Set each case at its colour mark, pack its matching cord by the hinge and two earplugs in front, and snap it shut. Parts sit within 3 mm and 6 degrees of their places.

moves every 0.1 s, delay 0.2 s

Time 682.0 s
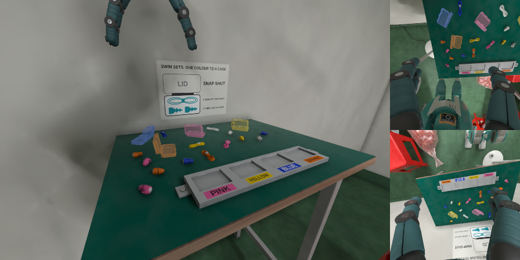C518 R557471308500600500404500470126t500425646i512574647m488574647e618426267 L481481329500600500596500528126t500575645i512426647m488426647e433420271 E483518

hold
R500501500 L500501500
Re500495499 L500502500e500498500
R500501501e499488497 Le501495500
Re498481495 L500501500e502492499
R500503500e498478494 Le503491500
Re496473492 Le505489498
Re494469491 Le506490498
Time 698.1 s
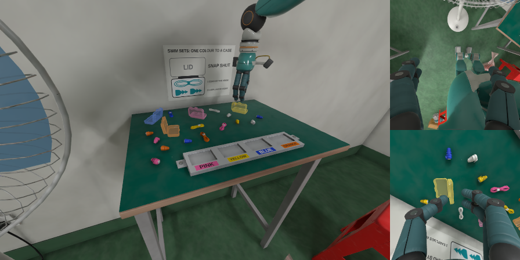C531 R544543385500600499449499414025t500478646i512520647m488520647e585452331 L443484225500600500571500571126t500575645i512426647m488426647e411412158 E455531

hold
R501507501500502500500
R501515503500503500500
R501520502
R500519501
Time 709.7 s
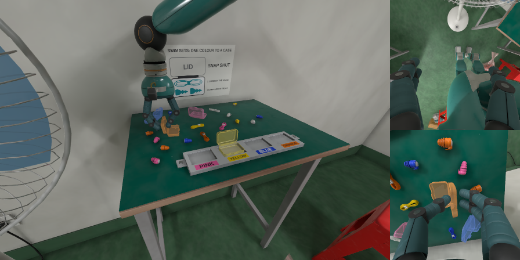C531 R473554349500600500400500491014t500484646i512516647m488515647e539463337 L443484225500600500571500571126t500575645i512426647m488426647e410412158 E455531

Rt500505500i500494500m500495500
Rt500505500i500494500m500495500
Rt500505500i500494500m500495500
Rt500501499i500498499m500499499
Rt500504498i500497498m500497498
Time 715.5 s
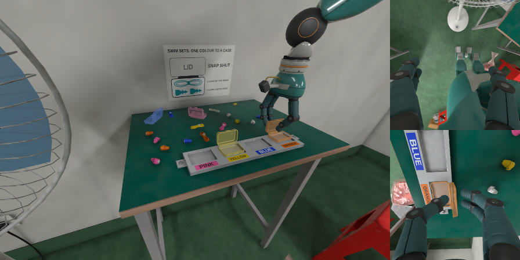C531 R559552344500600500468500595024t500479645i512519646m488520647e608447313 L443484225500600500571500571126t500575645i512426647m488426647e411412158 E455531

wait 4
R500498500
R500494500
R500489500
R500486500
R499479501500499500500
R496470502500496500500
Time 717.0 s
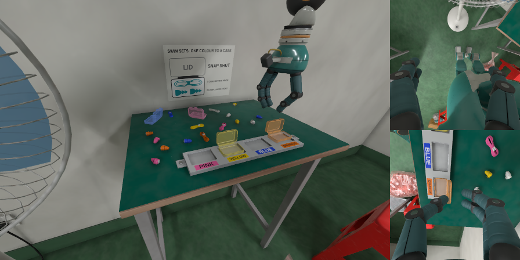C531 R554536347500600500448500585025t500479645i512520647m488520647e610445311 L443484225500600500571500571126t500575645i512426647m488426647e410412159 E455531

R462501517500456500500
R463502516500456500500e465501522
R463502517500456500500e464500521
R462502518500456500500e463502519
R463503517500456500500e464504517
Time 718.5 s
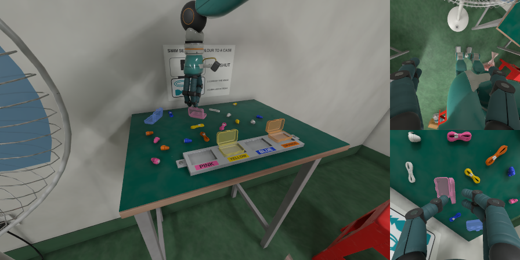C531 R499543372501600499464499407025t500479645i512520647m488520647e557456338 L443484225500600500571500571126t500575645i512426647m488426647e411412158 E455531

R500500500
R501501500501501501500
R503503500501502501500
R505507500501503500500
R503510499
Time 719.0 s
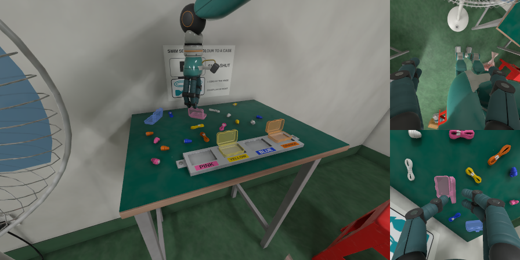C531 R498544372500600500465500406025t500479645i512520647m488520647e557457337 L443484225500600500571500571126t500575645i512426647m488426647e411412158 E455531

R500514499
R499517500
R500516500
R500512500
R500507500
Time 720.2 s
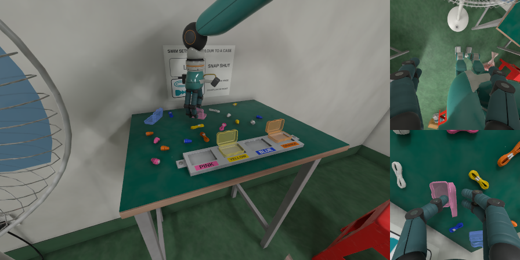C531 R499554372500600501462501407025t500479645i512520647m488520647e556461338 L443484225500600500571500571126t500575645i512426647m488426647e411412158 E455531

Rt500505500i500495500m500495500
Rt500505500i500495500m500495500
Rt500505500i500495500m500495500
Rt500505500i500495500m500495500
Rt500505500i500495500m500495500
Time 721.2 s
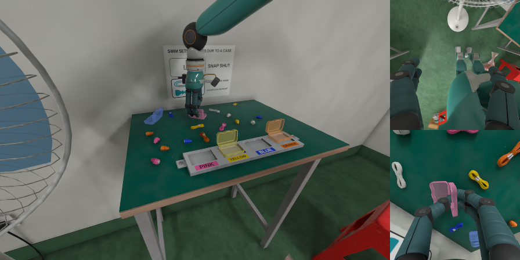C531 R499554372500600501462501407000t500492646i512508647m488508647e556461338 L443484225500600500571500571126t500575645i512426647m488426647e411412158 E455531

hold
hold
hold
R500493500
R500485499500502500500
R500475494500510501500
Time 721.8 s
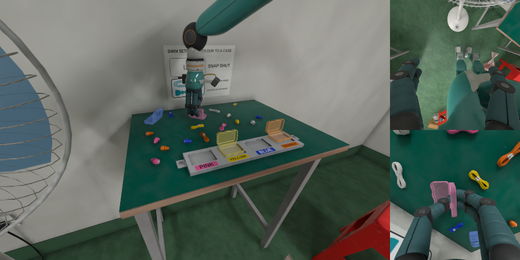C531 R499554372500600501462501407000t500492645i512507646m488507646e556461338 L443484225500600500571500571126t500575645i512426647m488426647e411412158 E455531

R500470486500519501500e510479497
R500469479500530500500e511477496
R500473473500539500500e512479495
R500479470500543500500e512483495
R499481469500545500500e510485495
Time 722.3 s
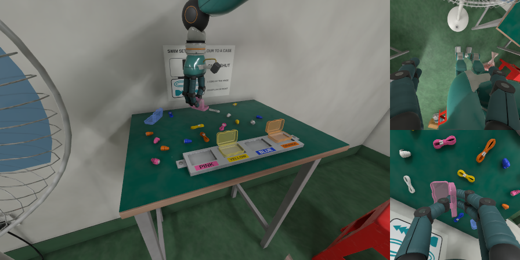C531 R499543368499600501444500417000t500492645i512507646m488507646e561453337 L443484225500600500571500571126t500575645i512426647m488426647e411412158 E455531

R500487469499546500500e508488496
R500489469500546500500e507489496
R500490469500545500500e506492497
R500490469500545501500e506490496
R501494469499546500500
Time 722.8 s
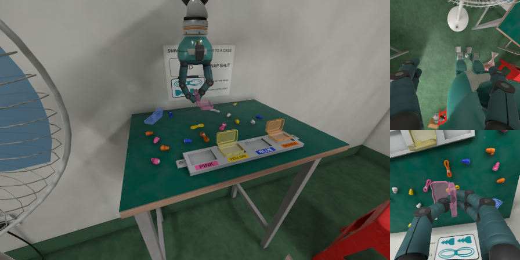C531 R500532350500600501400501491000t500492645i512507646m488507646e566445334 L443484225500600500571500571126t500575645i512426647m488426647e411412158 E455531

R500494469499546500500
R500500469499545500500
R500506470500544501500e496496499
R500520473500540500500
R499532478499532500500
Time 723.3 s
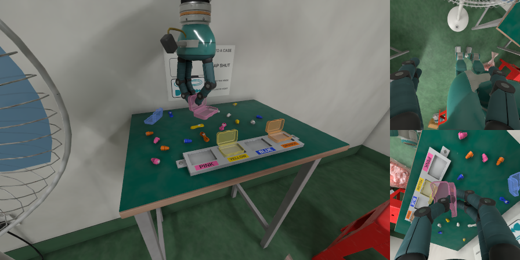C531 R500529333501600500426501568000t500492645i512507646m488507646e568442333 L443484225500600500571500571126t500575645i512426647m488426647e411412158 E455531

R500537487499518500500
R500531496
R500519500
hold
R500500500
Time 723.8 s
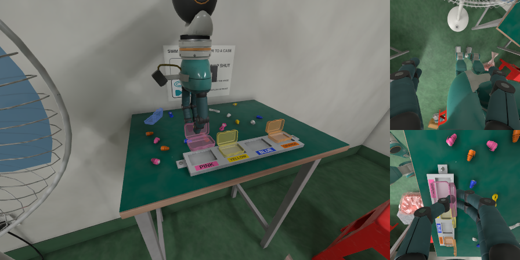C531 R500542324501600499464501593000t500492645i512507646m488507646e562446335 L443484225500600500571500571126t500575645i512426647m488426647e411412158 E455531

R501500500500501500500
R500500500
R500500500500500500500
R500501500
R502506500
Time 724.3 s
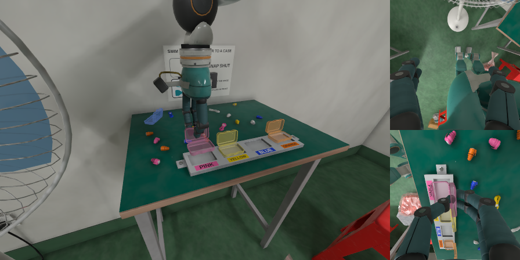C531 R500546324501600499465501594000t500492645i512507646m488507646e561447335 L443484225500600500571500571126t500575645i512426647m488426647e411412158 E455531

R503512500500501500500
R502513500
R500511500
R500508500
R500505501
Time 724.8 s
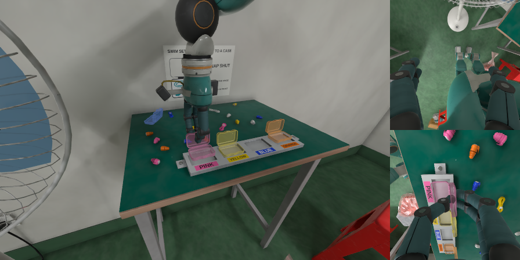C531 R500550324501600499465501594000t500492645i512507646m488507646e560449336 L443484225500600500571500571126t500575645i512426647m488426647e411412158 E455531

hold
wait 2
R500501499
hold
R500502499
R500502499e497498500
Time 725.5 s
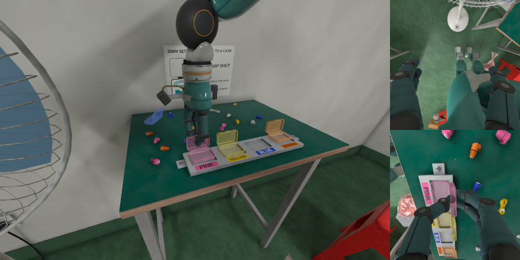C531 R501552324500600500465501594000t500492645i512507646m488507646e560451336 L443484225500600500571500571126t500575645i512426647m488426647e411412158 E455531

R500502500
hold
hold
hold
Rt500504498i500497499m500497499
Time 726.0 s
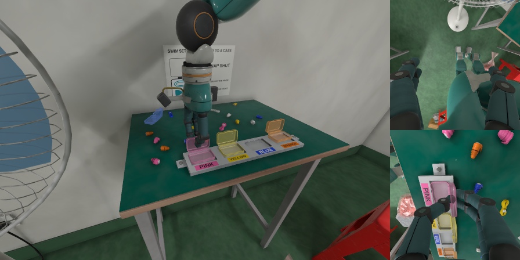C531 R500553324500600500465501594000t500492645i512507646m488507646e559450336 L443484225500600500571500571126t500575645i512426647m488426647e411412158 E455531

Rt500501500i500499500m500499500
Rt500498500i500502500m500502500
Rt500497500i500503500m500503500
Rt500496500i500504500m500504500
Rt500492500i500508500m500508500
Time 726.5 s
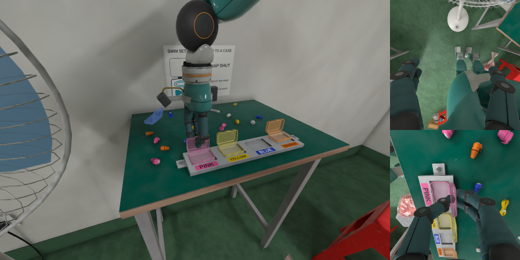C531 R501553324500600500465501594000t500491645i512508647m488508647e559450336 L443484225500600500571500571126t500575645i512426647m488426647e411412158 E455531

Rt500490500i500510500m500510500
Rt500492500
Rt500495500m500505500
hold
hold
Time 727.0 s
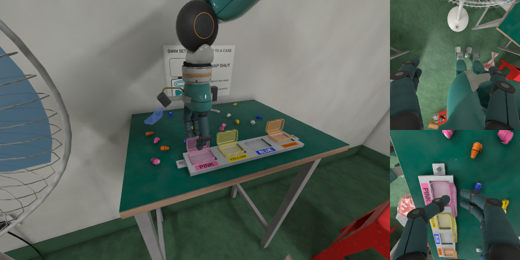C531 R501553324500600500466501594020t500481645i512518646m488518647e559450336 L443484225500600500571500571126t500575645i512426647m488426647e411412158 E455531

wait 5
R500498500
R500494500
R500489500
R500485500
R499478501500501500500
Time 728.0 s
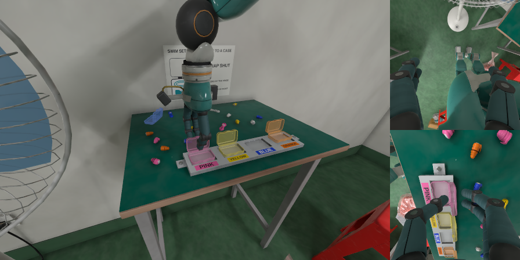C531 R501552324500600500466501594024t500479645i512520646m488520647e559450336 L443484225500600500571500571126t500575645i512426647m488426647e411412158 E455531

R498468502500503500500
R493468510500514500500
R484477522500530500500e494490498
R477488530500541500500e483494500
R475496532500545500500
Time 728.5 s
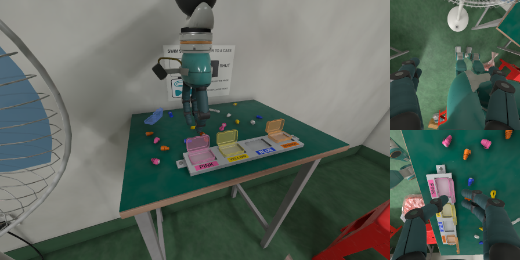C531 R499539326500600500474500597024t500479645i512520646m488520647e564444334 L443484225500600500571500571126t500575645i512426647m488426647e411412158 E455531

R475499533500545500500
R476502532500545500500
R475502532501545500500e473504501
R476503532501546500500e471504500
R476503533501545500500
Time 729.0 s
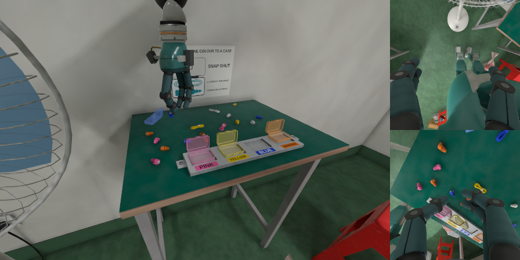C531 R486536343500600499552501586025t500479645i512520646m488520647e553445335 L443484225500600500571500571126t500575645i512426647m488426647e411412158 E455531

R475503533501545500500
R476505532501545500500
R476508532501545500500
R479513528501539500500e466519494
R484518520501529500500
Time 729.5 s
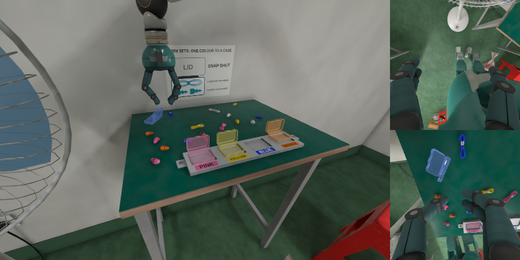C531 R473537360500600499598500517025t500479645i512520646m488520647e536450335 L443484225500600500571500571126t500575645i512426647m488426647e411412158 E455531

R491515512501517500500
R497509505501507500500
R499501502
hold
hold
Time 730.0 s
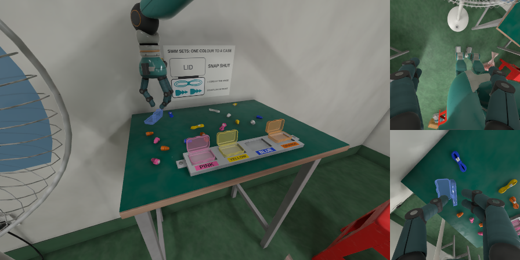C531 R466544370500600500596500472025t500479645i512520646m488520647e524459332 L443484225500600500571500571126t500575645i512426647m488426647e411412158 E455531

R500508498500499500500
R500517497500498500500
R500521497
R500518499
R500515500
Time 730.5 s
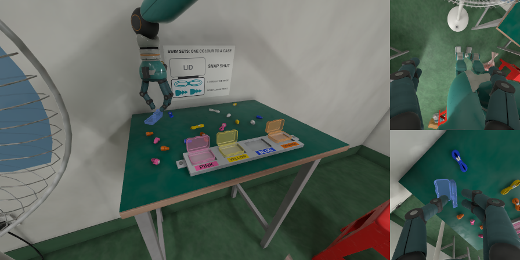C531 R466547369500600500596500473025t500479645i512520646m488520647e524461333 L443484225500600500571500571126t500575645i512426647m488426647e411412158 E455531

R500510500
hold
R500501500
hold
hold
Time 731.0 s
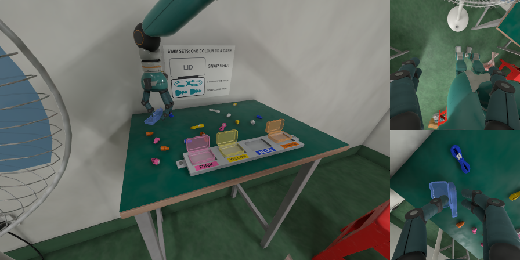C531 R466554369500600500596500474025t500479645i512520646m488520647e523465332 L443484225500600500571500571126t500575645i512426647m488426647e411412158 E455531

Rt500504500i500496500m500496500
Rm500495500
Rt500504500i500496500m500495500
Rt500504500i500495500m500495500
Rt500504500m500495500
Rt500504500i500495500m500495500
Rt500504500i500495500m500495500
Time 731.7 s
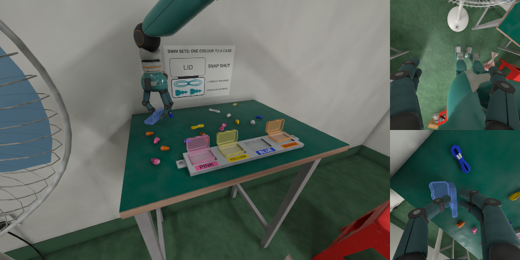C531 R466554369500600500596500474013t500484645i512515646m488514647e523465332 L443484225500600500571500571126t500575645i512426647m488426647e411412158 E455531

Rt500504500i500495500m500495500
Rt500504500i500495500m500495500
Rt500504500i500495500m500495500
Rt500504500i500495500
Rt500502499i500499499m500498499
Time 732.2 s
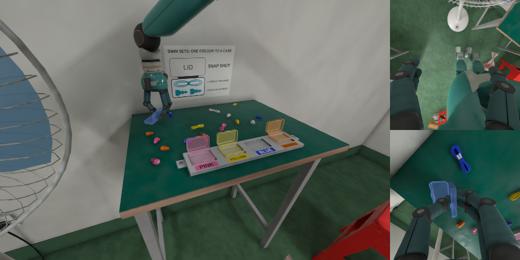C531 R466554369500600500596500474001t500490645i512508647m488507647e523465332 L443484225500600500571500571126t500575645i512426647m488426647e411412158 E455531

Rt500505498i500497498m500496498
Rt500508496i500495497m500494497
Ri500494497m500494497
Rt500508496i500493497m500493497
R500499500
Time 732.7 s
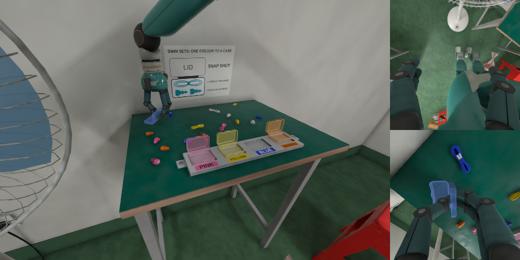C531 R466554369500600500596500474000t500491645i512507646m488506647e523465332 L443484225500600500571500571126t500575645i512426647m488426647e411412158 E455531

R500492500
R502484499500498500500
R511474496500490500500
R523469491500481500500e530467507
R535470486500471500500e542464507
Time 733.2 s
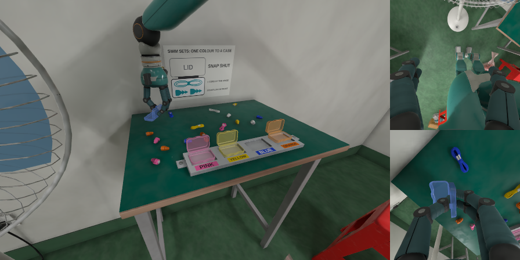C531 R467550368500600500597500476000t500492645i512506646m488506647e524463333 L443484225500600500571500571126t500575645i512426647m488426647e411412158 E455531

R544476482499463499500
R548481481499460499500
R549485480499459500500
R549488479499458500500
R549488479499458499500e552490492
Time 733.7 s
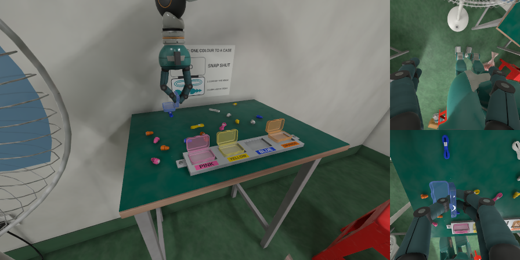C531 R485537361500600501596500529000t500492645i512506646m488506647e548447336 L443484225500600500571500571126t500575645i512426647m488426647e411412158 E455531

R549488479499458499500e551490488
R549488480499459499500
R550489480499459499500
R549488480500458499500
R550493480499458499500
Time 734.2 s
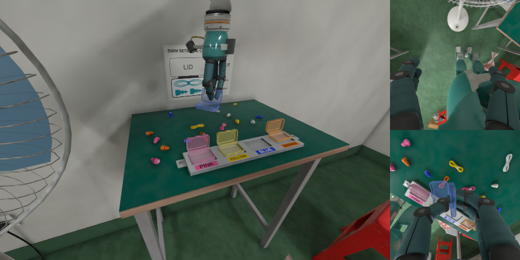C531 R514530349500600500541500591000t500492645i512506646m488506647e577442331 L443484225500600500571500571126t500575645i512426647m488426647e411412158 E455531

R548501480499460499500
R540519484499466499500
R529536488499474499500
R515542494499486499500
R505536498500495500500
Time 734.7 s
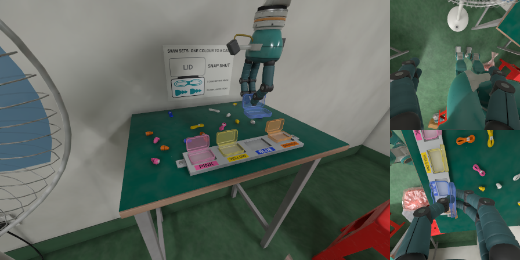C531 R538533339500600500473500596000t500492645i512506646m488506647e603445318 L443484225500600500571500571126t500575645i512426647m488426647e410412159 E455531

R500521500
R500507500
hold
hold
R498508500
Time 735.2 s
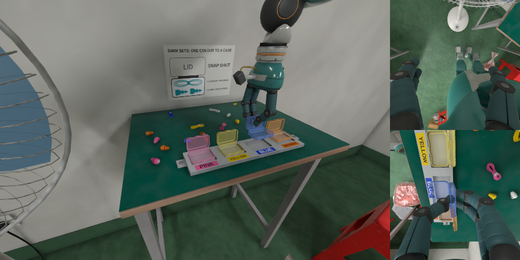C531 R541545338500600500465500594000t500492645i512506646m488506647e601447320 L443484225500600500571500571126t500575645i512426647m488426647e411412158 E455531

R497516499
R498516499499500500500
R499512499
R500508500
R501505500
